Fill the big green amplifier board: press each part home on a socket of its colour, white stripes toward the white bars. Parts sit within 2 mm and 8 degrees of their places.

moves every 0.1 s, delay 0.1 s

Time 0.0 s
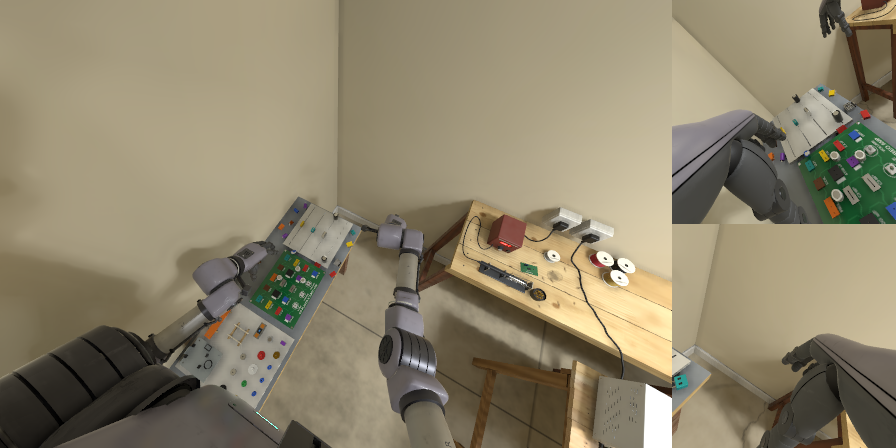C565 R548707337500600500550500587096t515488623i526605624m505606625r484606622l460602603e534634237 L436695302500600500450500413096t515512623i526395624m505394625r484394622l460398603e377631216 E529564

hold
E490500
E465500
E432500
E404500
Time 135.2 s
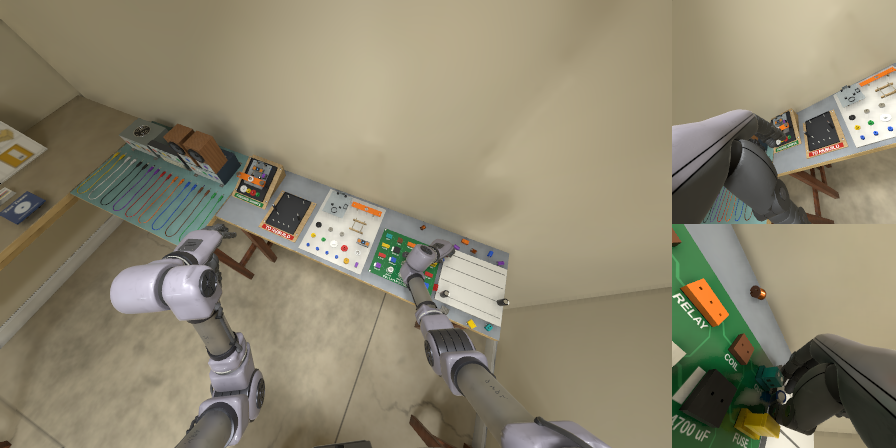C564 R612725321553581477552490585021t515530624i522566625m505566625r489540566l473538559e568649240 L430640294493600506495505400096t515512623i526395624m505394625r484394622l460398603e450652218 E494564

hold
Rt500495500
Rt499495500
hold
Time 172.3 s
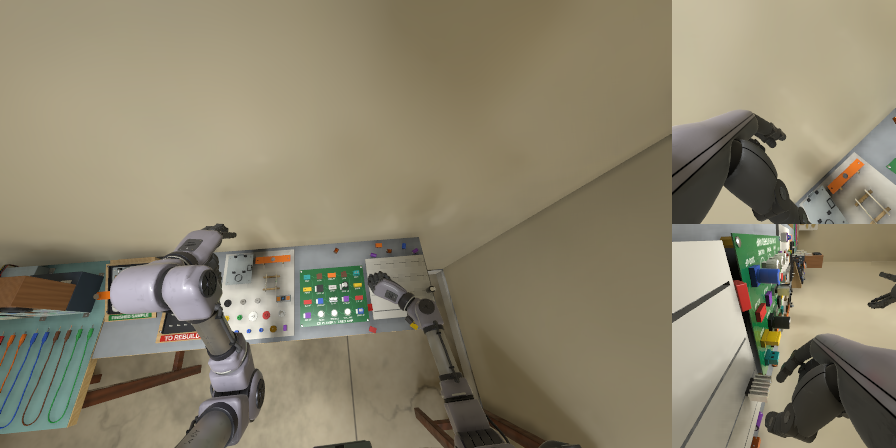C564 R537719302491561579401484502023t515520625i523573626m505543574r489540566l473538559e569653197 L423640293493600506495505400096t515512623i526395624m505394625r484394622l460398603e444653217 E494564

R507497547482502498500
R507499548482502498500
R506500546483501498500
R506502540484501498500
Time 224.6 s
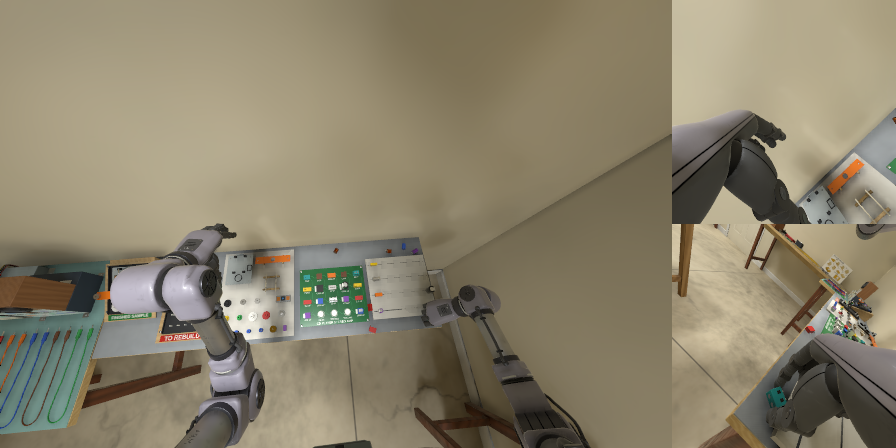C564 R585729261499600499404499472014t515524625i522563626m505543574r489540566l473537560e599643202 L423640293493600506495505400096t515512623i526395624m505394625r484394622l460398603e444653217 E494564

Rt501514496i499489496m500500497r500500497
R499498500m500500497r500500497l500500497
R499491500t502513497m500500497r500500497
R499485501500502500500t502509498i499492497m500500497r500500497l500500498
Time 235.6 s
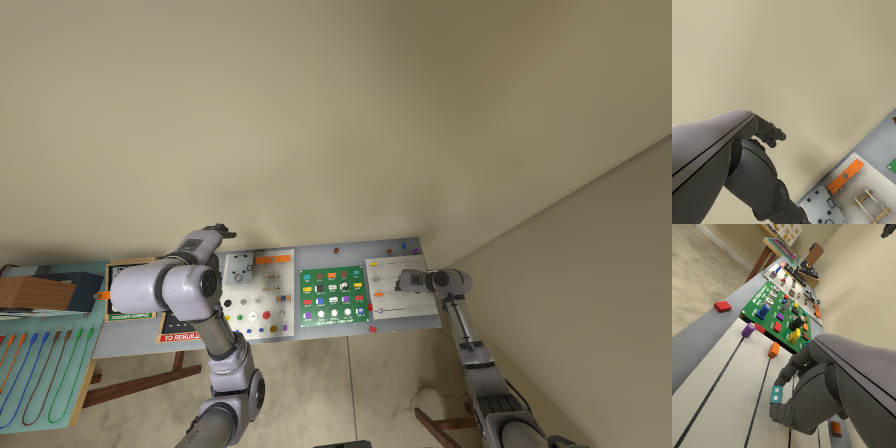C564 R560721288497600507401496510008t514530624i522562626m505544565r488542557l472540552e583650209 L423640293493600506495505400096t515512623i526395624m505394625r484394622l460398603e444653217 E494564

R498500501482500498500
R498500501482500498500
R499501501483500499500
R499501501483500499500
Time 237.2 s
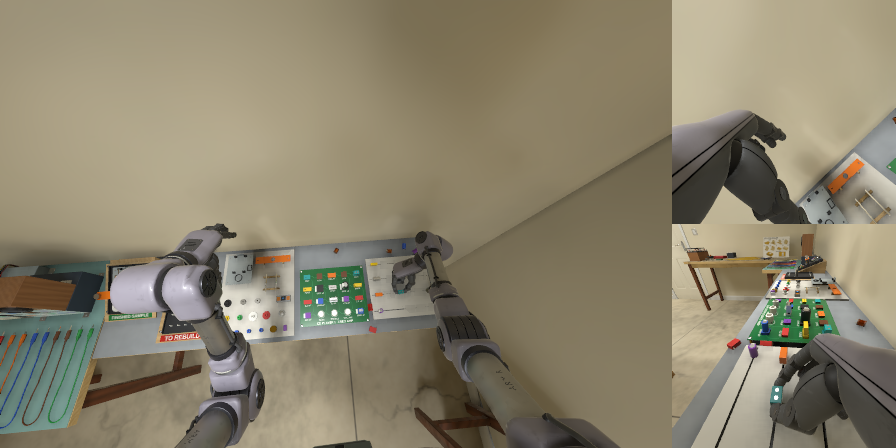C564 R559724286501582443401508509008t514531624i522562626m505544565r488542557l472540552e569646245 L423640293493600506495505400096t515512623i526395624m505394625r484394622l460398603e444653217 E494564

R500503499502502499500
R500503500
R500504500
R500504500
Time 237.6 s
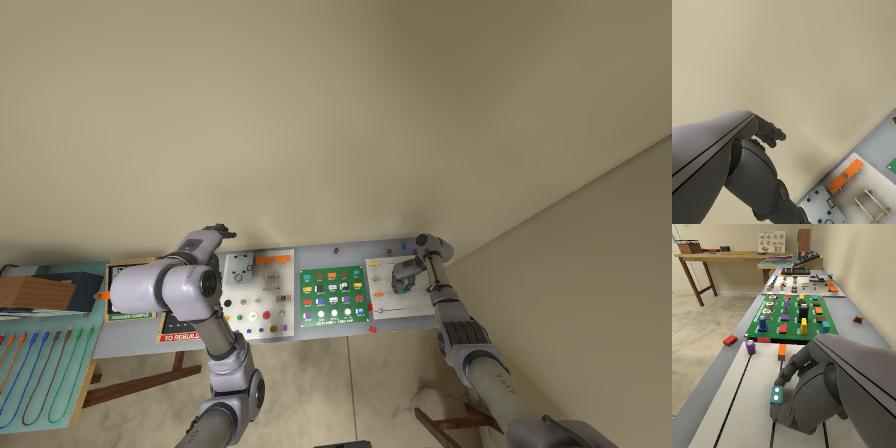C564 R559725286501584445401509512008t514531624i522562626m505544565r488542557l472540552e569646244 L423640293493600506495505400096t515512623i526395624m505394625r484394622l460398603e444653217 E494564

R500503500
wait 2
Rt501506499i499494498
Rt501502500i500498500
Rt500499500i500501500
hold
Rt500499500i500501500
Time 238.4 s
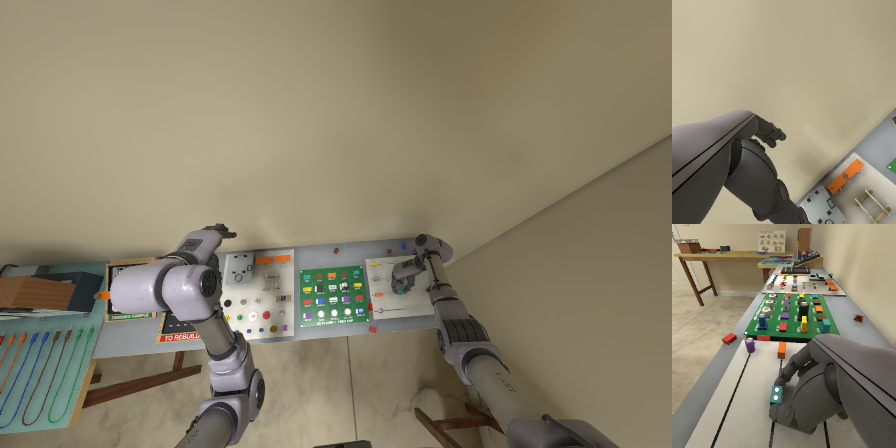C564 R559727286501584445401509512009t514530625i522563627m505544565r488542557l472540552e569646245 L423640293493600506495505400096t515512623i526395624m505394625r484394622l460398603e444653217 E494564

Rt500499500i500501500
Rt500497500i500503500
Rt500495500i500505500m500499503r500499502l500499502
Rt501496500m500499505r500499505l500499504
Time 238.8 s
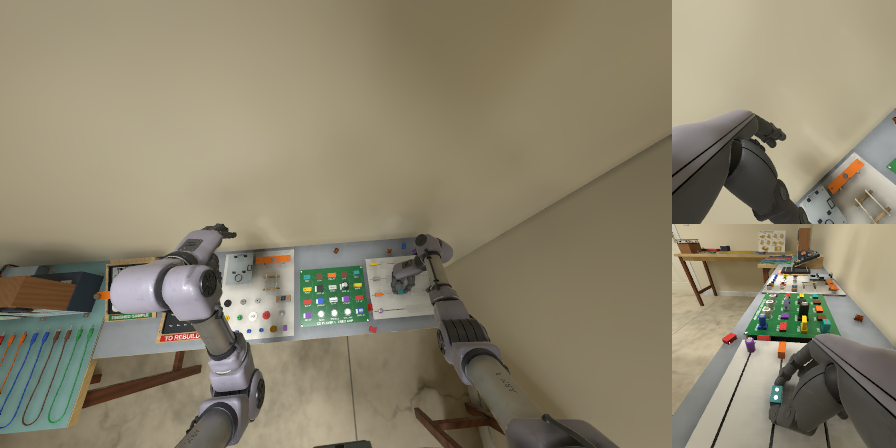C564 R559727286501584445401509512013t514527625i522566626m505544565r488542558l472540553e569646245 L423640293493600506495505400096t515512623i526395624m505394625r484394622l460398603e444653217 E494564

Rt501499500i500502499m500500506r500499505l500499504
Rt501500500i500500499m500500505r500499505l500499504
Rr500499504l500499503
R500499500m500500502
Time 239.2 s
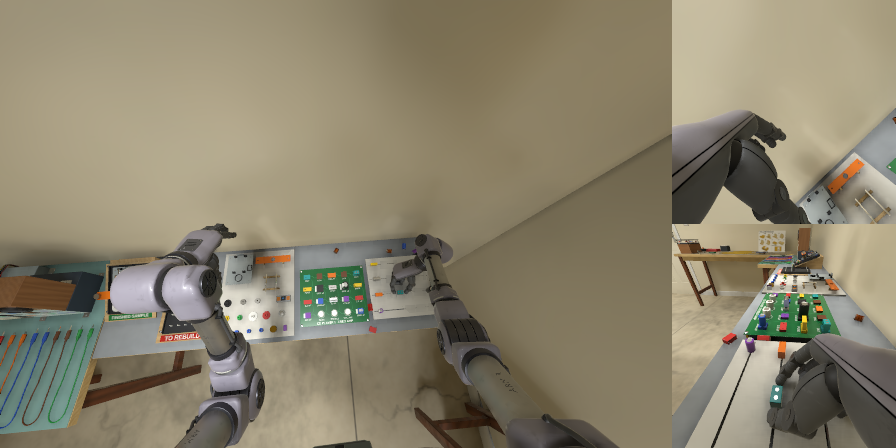C564 R559727286501584445401509512016t515525625i522568626m505543572r489541564l473538558e569646245 L423640293493600506495505400096t515512623i526395624m505394625r484394622l460398603e444653217 E494564

R500494500
R500488501501501500500m500500501
R500487504504502500500
R499489509506502499500
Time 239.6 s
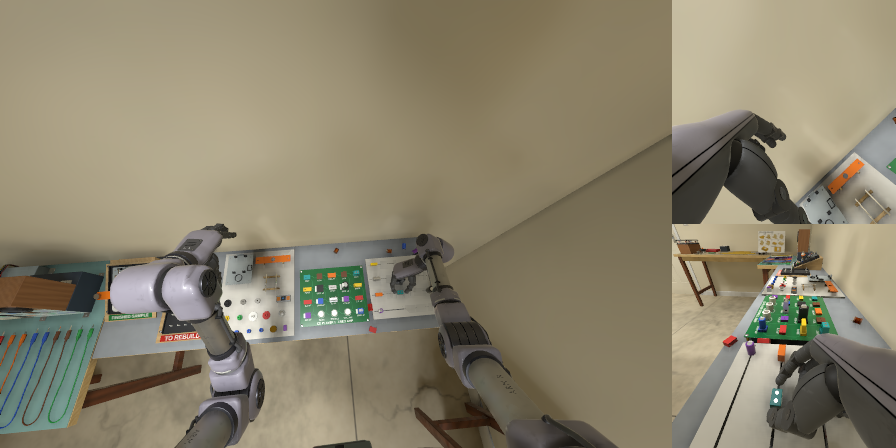C564 R559724286501584446401509512017t515525625i522568625m505543574r489540566l473538559e570647242 L423640293493600506495505400096t515512623i526395624m505394625r484394622l460398603e444653217 E494564

R498492517509503499500
R498495525511504500500
R498496531512504500500
R497497537513505499500
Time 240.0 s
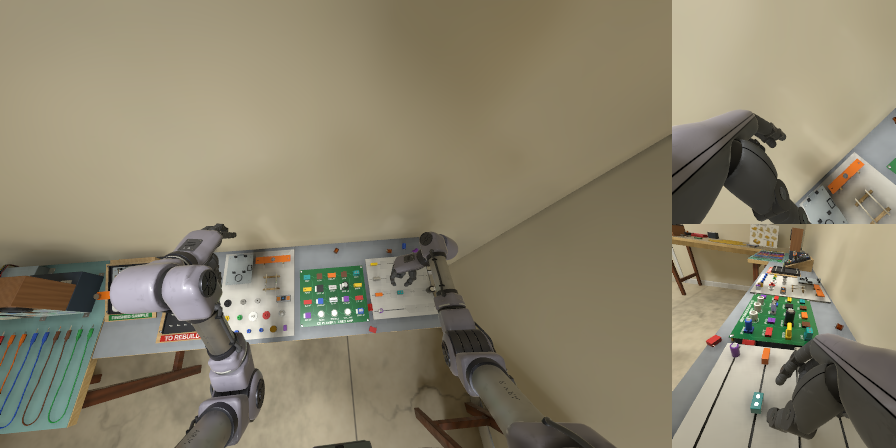C564 R558721294500590457402508518016t515525625i522568625m505543574r489540566l473538559e572648239 L423640293493600506495505400096t515512623i526395624m505394625r484394622l460398603e444653217 E494564

R496498541515506499500
R496499542515505499500
R497501538514505499500
R496501534513505499500
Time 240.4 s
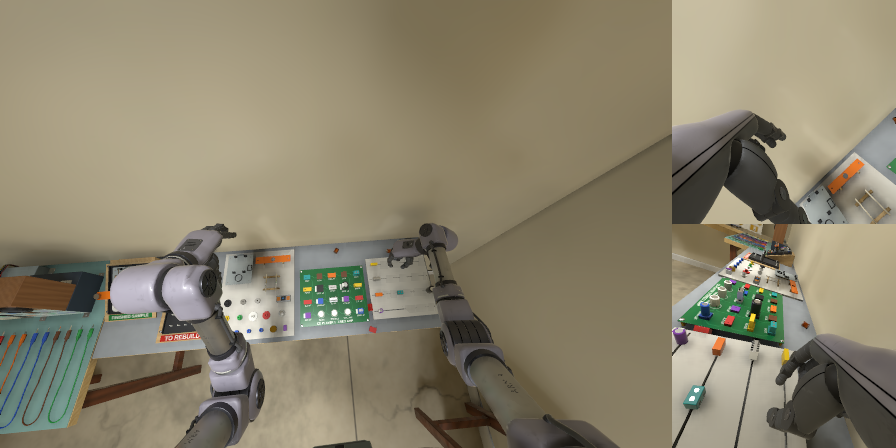C564 R556720314498598480404504528016t515525625i522568625m505543574r489540566l473538559e570645247 L423640293493600506495505400096t515512623i526395624m505394625r484394622l460398603e444653217 E494564

R497503526512504499500
R498504520511503500500
R500506512508503500500
R500508507506502499500
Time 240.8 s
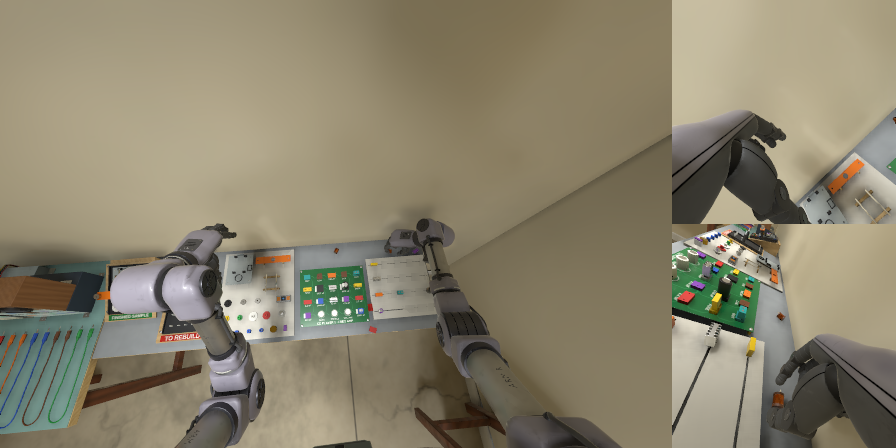C564 R555721325498600495406500533016t515525625i522568625m505543574r489540566l473538559e568644249 L423640293493600506495505400096t515512623i526395624m505394625r484394622l460398603e444653217 E494564

hold
hold
hold
hold
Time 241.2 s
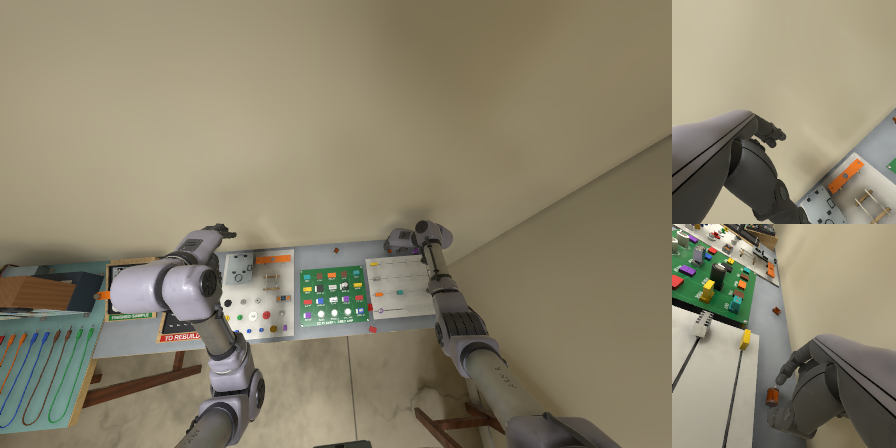C564 R555723327499600500406499535016t515525625i522568625m505543574r489540566l473538559e568644248 L423640293493600506495505400096t515512623i526395624m505394625r484394622l460398603e444653217 E494564

R496501502500500501500t500498500i500502500
R493502504501501501500t500497500i500503500
R493506503501501501500
R497512500
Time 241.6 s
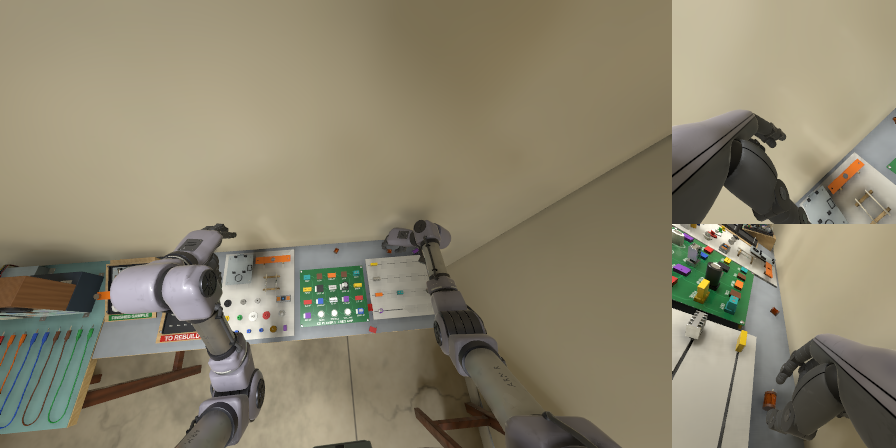C564 R553725328497600501407497536020t515522625i523571625m505543574r489540566l473538559e567644250 L423640293493600506495505400096t515512623i526395624m505394625r484394622l460398603e444653217 E494564

R499513500
R500511501
R500506500
hold
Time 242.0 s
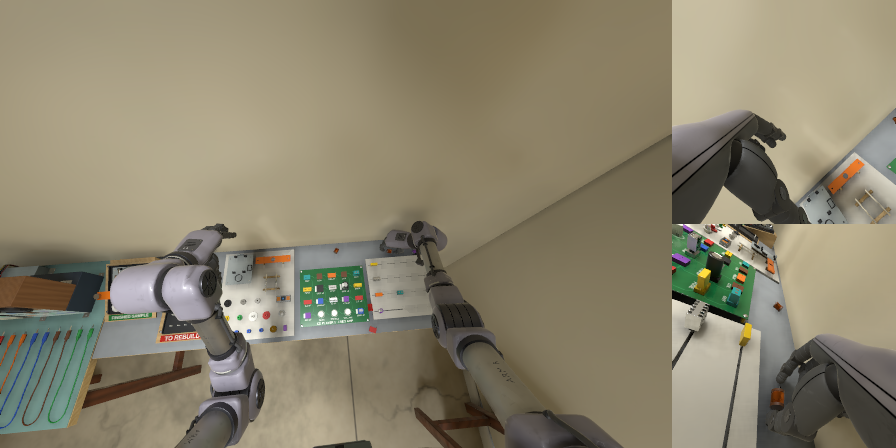C564 R553729328497600501407497536021t515522625i523571625m505543574r489540566l473538559e566642253 L423640293493600506495505400096t515512623i526395624m505394625r484394622l460398603e444653217 E494564

hold
hold
Rt500505500i500497500
Rt500506500i500495500
Rt500506500
